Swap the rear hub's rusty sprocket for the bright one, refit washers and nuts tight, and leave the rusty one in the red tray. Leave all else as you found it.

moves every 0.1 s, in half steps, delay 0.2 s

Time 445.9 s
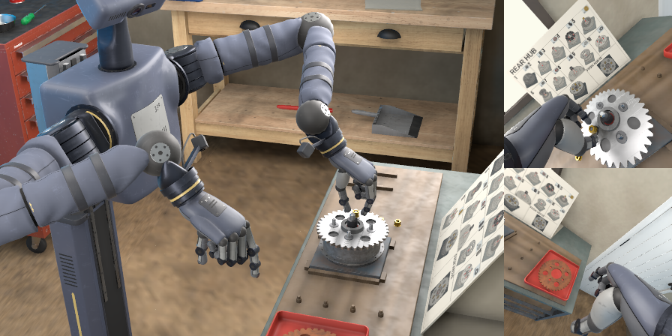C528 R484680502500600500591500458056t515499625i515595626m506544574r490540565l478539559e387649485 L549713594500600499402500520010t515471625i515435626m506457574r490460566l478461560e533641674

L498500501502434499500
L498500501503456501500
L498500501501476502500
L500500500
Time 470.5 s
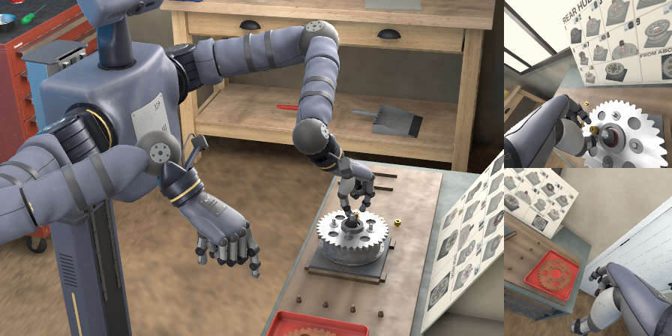C528 R484680502500600500591500458056t515499625i515595626m506544574r490540565l478539559e386649485 L549713594500600500410500456009t515470624i515436625m507457574r490460566l479461559e533639659

L500506500500502500500t500496500i500503500
Lt500496500
L501502502500506500500t500496500i500504500
L500500500500526500500t500496500i500504500
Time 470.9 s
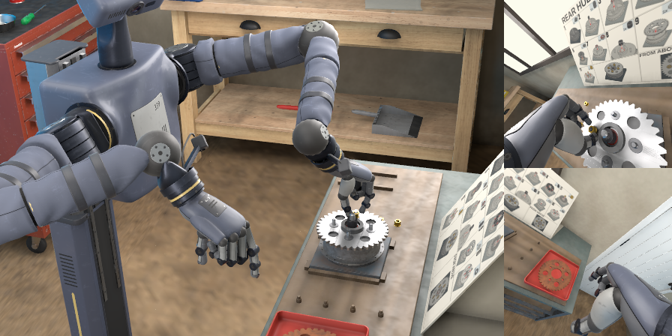C528 R484680502500600500591500458056t515499625i515595626m506544574r490540565l478539559e386649485 L549713593500600500410500457005t515467624i516438625m507457574r490460566l479461559e533640659

L500498500500550500500t500501500i500504500
L499498503500574500500t500499499i500502499e500490567
L499500503498592501500t500493498i501507498m500500499r500500499l500500499
L499500503498602501500t501486496i502511496m500500497r500500497l500500497e493498596
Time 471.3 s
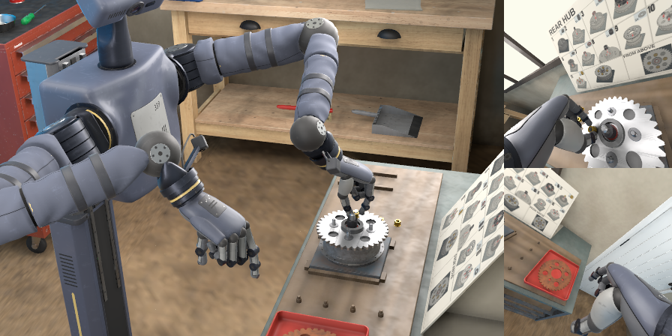C528 R484680502500600500591500458056t515499625i515595626m506544574r490540565l478539559e386649485 L549713593500600500400500500004t516467624i516440625m507457574r490460566l479461559e533639667

L501500502500602500500t500485495i502513495l501500497
L501500502500600500500m500500497r500500497e486500575
L501500502498598501500t499487496i502513496m500500497r500500497l501499498e485494561
L501500502498584501500m500500497l500500498e487486536
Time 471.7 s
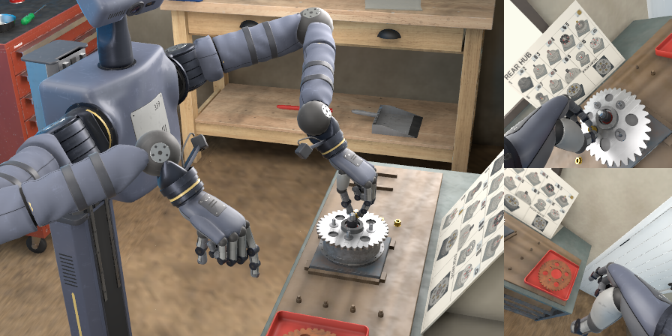C528 R484680502500600500591499458056t515499625i515595626m506544574r490540565l478539559e386649485 L548714594500600501421499561000t517464624i516441625m507457571r490460563l479461557e531639685

L501500502498568501500m500500497r500500497l500500498
L502500499498560501500i502514495m500500497r500499497l500500498
L502500499498560501500e504534514
L502500499498560501500m500500497r500499497l500499498e508562514
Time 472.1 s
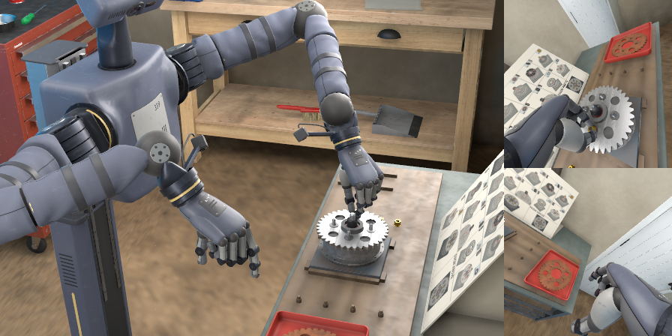C528 R484680502500600500591500458056t515499625i515595626m506544574r490540565l478539559e387649485 L548713594500600501465499594000t516464624i516441625m507456568r490460560l479460554e529637691

L502500499498560501500e509578511
L502500499500564500500i502512495m500500497r500499498l500499498e510582493
Re502504499 L502502499500580500500e512586471
L500502500500596500500
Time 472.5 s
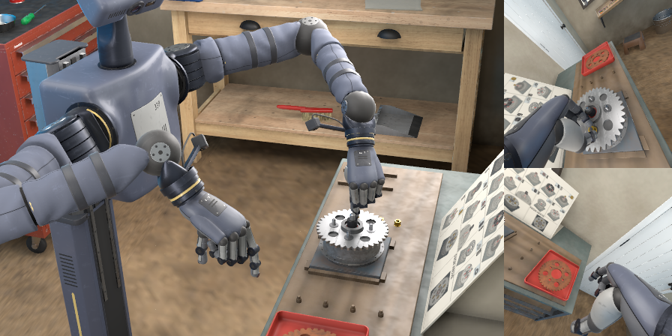C528 R484680502500600500591499458056t515499625i515595626m506544574r490540565l478539559e387649485 L549713594500600500510500599000t516464624i516442625m507456565r490459557l478459552e531652692

L500502500500602500500t499487495m500499499r499499499l500499499
L500502500500598500500
L499500498500584500500
L499500498502564499500
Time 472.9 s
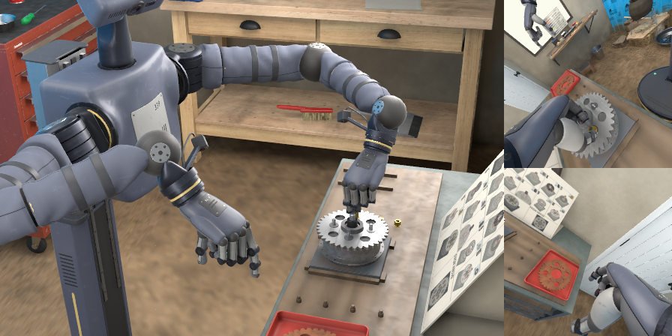C528 R484680502500600500591500458056t515499625i515595626m506544574r490540565l478539559e387649485 L549713594500600499573501568000t516464624i516441625m507456563r490458556l478458551e534662678

L499500498502534499500
hold
L500500500502502499500
hold
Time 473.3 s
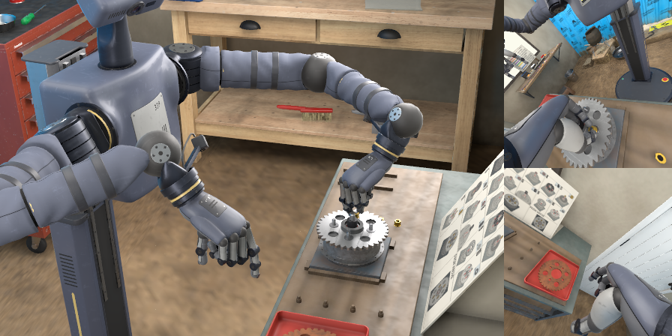C528 R484680502500600500591500458056t515499625i515595626m506544574r490540565l478539559e387649485 L549713594500600499590501544001t516464624i516442625m507455563r489457556l478458550e535663669

hold
L499498498t499491497i502509497
L500496500500496500500t500498499i501502499
L500498500500476500500t501501500i500498500e499494524
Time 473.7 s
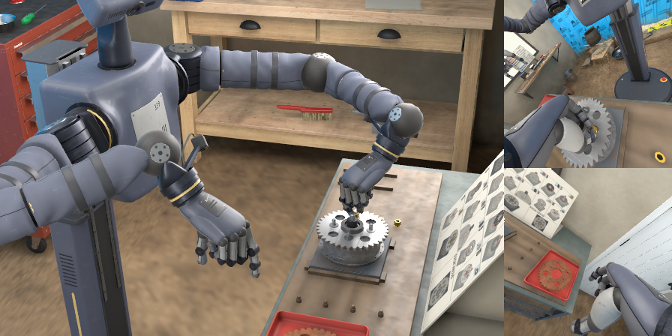C528 R484680502500600500591500458056t515499625i515595626m506544574r490540565l478539559e387649485 L549713594500600500590500543000t516463624i516443624m507455563r489457556l478458550e535663669

L501502502502452499500t501507502i499493502
L502502504502426499500t501508501i499493501
L499502503500410500500i499497500e489492583
L498500501498416501500t500503500
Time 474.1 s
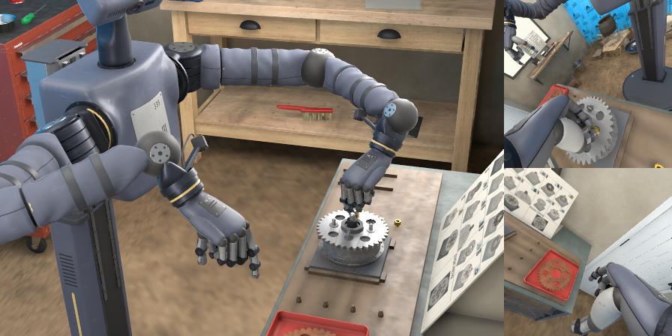C528 R484680502500600500591500458056t515499625i515595626m506544574r490540565l478539559e386649485 L549713593500600501571499571002t516465623i516440625m507455563r489457556l478458550e534662678

L498498501498430501500t500502500m500500502r500501502l500501501
Re498500501 L500498500497450499500t499502501i500499501m500503504r501503503l501503503e492482538
L500498500497468499500t499502501i500498501m499501507r500502506l500501504
L500498500500484500500m499500505r500501504l501502504
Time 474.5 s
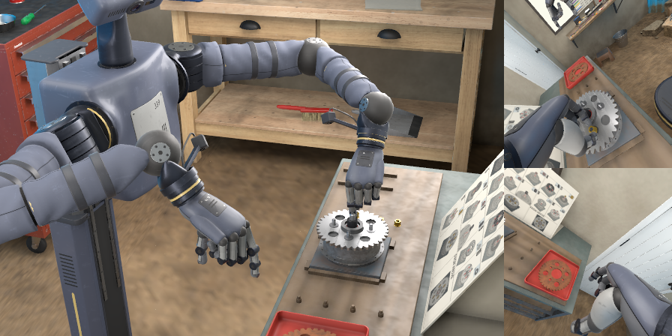C528 R484680502500600500591500458056t515499625i515595626m506544574r490540565l478539559e386649485 L549713594500600500526500597006t516469624i516438625m507456565r490459557l478459552e532659690

Li499498500m500500503r500501503l501500502
Lm500500502r500500502l501500502
Li499498501m500500502r500500502l500500502
L500500500500496500500m500500502
L500502500500474500500r500500502l500500502
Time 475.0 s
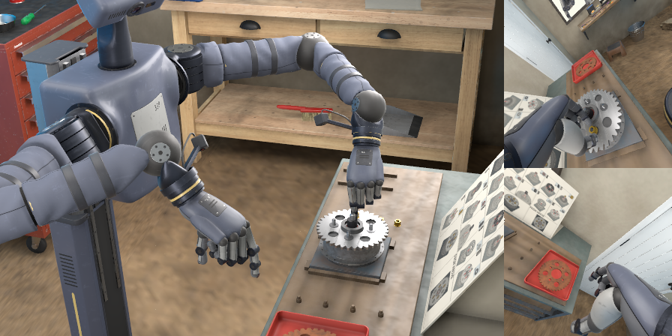C528 R484680502500600500591500458056t515499625i515595626m506544574r490540565l478539559e386649485 L549712594500600500519500598008t515470624i515437625m507457570r490460562l479460556e532658691

L501502502500448500500m500499502
L501502502500434500500
L500502500500430500500
L500504500500428500500i500499500
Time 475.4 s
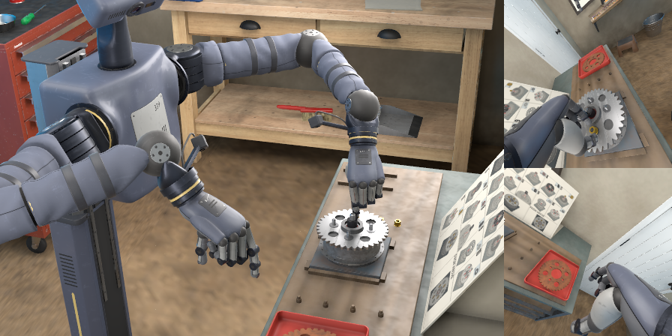C528 R484680502500600500591500458056t515499625i515595626m506544574r490540565l478539559e386649485 L549712594500600500493500600009t515470624i515436626m507457572r490460564l478460558e530654695

L500502500500424500500
L499498498500420500500i500500499m500500501r500500501l501500501
L499498498500414500500
L499498498502402499500
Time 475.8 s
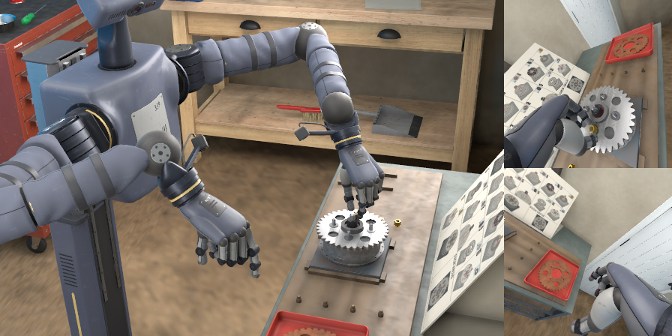C528 R484680502500600500591500458056t515499625i515595626m506544574r490540565l478539559e386649485 L549713594499600500436499576009t515470624i515436626m507456573r490460565l478460558e531652693

L501498497502392499500t500501500l500501501e519498412
L501500497502388499500
L499500498502394499500
L498500501502412499500e504510418
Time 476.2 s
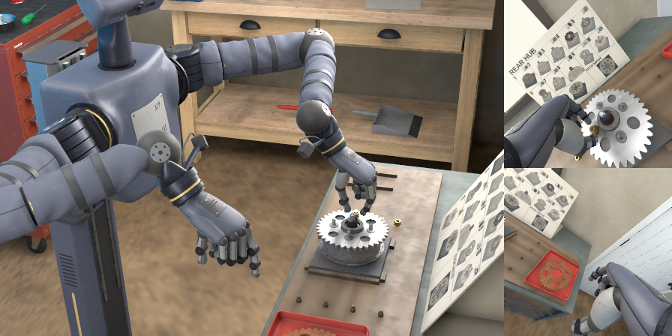C528 R484680502500600500591500458056t515499625i515595626m506544574r490540565l478539559e387649485 L549713594499600499402499520009t515470624i515436625m507456574r490460566l479461559e535653676

L498500501502436499500e499494437
L498500501503466501500
hold
hold
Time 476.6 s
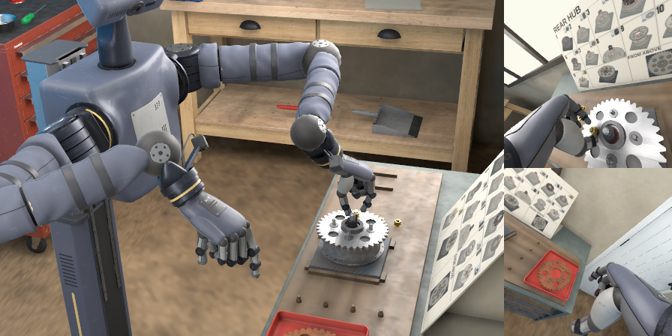C528 R484681502500600500591500458056t515499625i515595626m506544574r490540565l478539559e386649485 L549713593500600500407500462010t515471624i515436625m507456574r490460566l479461560e535653663

L501500502500500500500
L500502500t500495500i500503500
L500508500
L500512500t500495500i501503500
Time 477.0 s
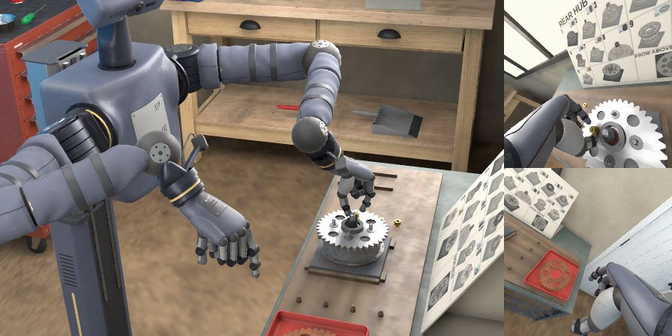C528 R484680502500600500591500458056t515499625i515595626m506544574r490540565l478539559e386649485 L549713594500600500408500461010t515471624i515436625m507456574r490460566l479461560e535653663

L500508500500502500500t500495500i501504500
Lt499498500
Lt500501500i500503501
L500502500500506500500t501491497i501507498l500500499
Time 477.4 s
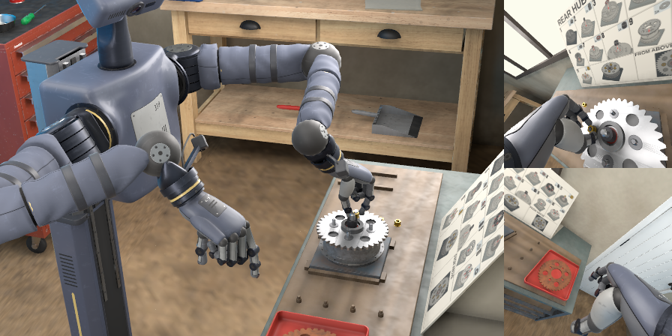C528 R484680502500600500591500458056t515499625i515595626m506544574r490540565l478539559e386649485 L549714593500600500407500462003t515466625i516440625m507456574r490460566l479461560e535654663

L500502500500518500500t502477491i503519491m500500497r500499498l501499498
L500500500500530500500t504466484i506530484r500500497l501500497
L501500502500546500500t504467483i506531483m500500497r500500497l501499497e500488541
L501498502500558500500t504467484i506530484m500500497r500500497
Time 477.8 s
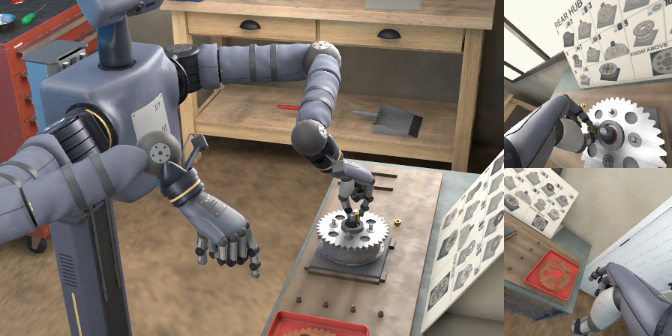C528 R484680502500600500591500458056t515499625i515595626m506544574r490540565l478539559e386649485 L549715593500600500403500474000t515464624i516442625m507456572r490460564l479461558e535654666

L501498502500562500500m500500497r500500497l501500498
L501498502498560501500m500500497r500500497l500500498
L501498502498548501500m500500497l500500498e494494546
L500498500500534500500m500500497r500499497l500500498
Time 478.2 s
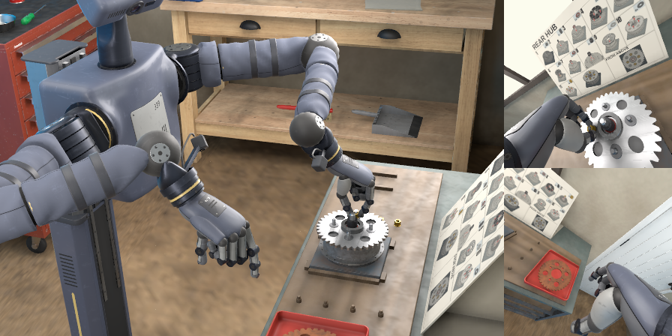C528 R484680502500600500591500458056t515499625i515595626m506544574r490540565l478539559e386648485 L549715593500600501401500513000t515463624i516442625m507456569r490460561l479460555e534652678

hold
Lm500500497r500499498l500499498
hold
hold
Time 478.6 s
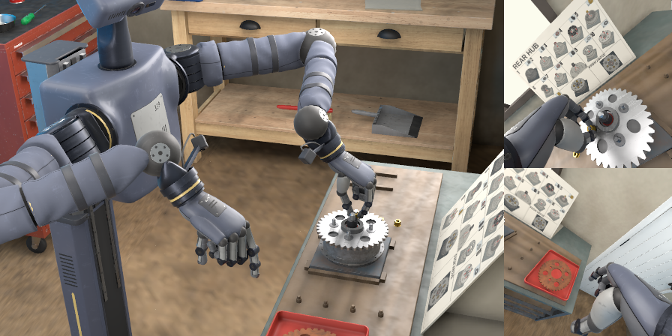C528 R484680502500600500591500458056t515499625i515595626m506544574r490540565l478539559e386649485 L549715593500600501406500533000t515463624i516442625m507456566r490459558l479460553e534651681

Lm500499499r500499499l500499499
hold
hold
Lr499499499
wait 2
L502490499t503478491i503521491
L502484499t501495498i501505498
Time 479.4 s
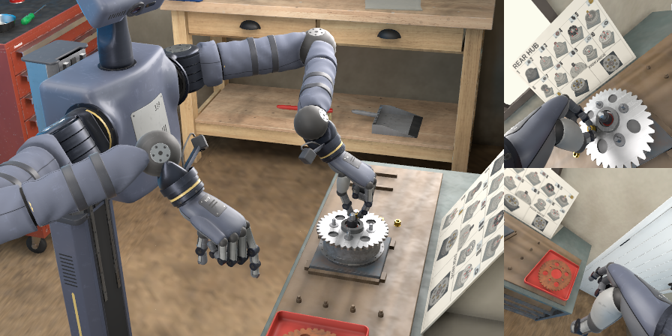C528 R484680502500600500591500458056t515499625i515595626m506544574r490540565l478539559e386649485 L549715593500600500405500532000t515463624i516442625m507455563r490458556l478459551e534651681

Lt500501500i497499500
L500490500499498498500t503503500i492493501
L502500504500488500500t501507501i497492501
L501502502500482500500t500507500i498494500m500500501r500500501
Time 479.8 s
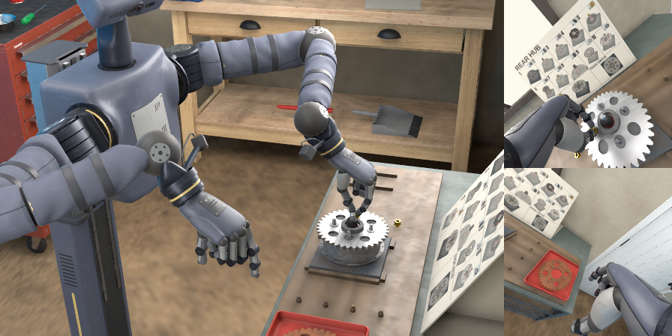C528 R483680502500600500591499458056t515499625i515595626m506544574r490540565l478539559e386649485 L549712593500600500405500532000t515463623i518442625m507455563r490458556l478459551e534651681

L500502500500486500500t500506500i498497500m500501505r500500502l500500503
Lt500504501i498498501m500502507r500502506l500501503
Li499499501m500502505r500501504l501502506
Li500499500m499500502
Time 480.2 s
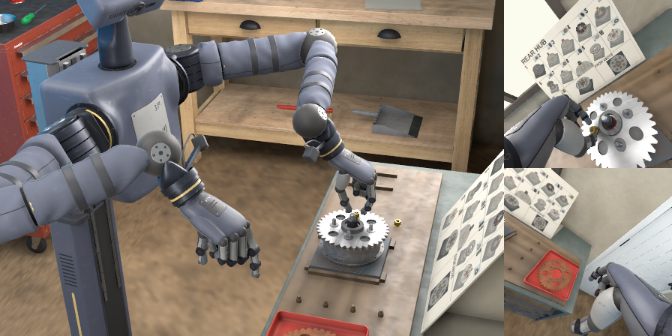C528 R484680502500600500591500458056t515499625i515595626m506544574r490540565l478539559e386649485 L549712593500600500403500523009t515470624i515436625m507456567r490458559l478459553e534651679

Lm499500502r501502503l500500503
Lr500502503l500500502
Lm500500502r500501503
L498502501m500500502
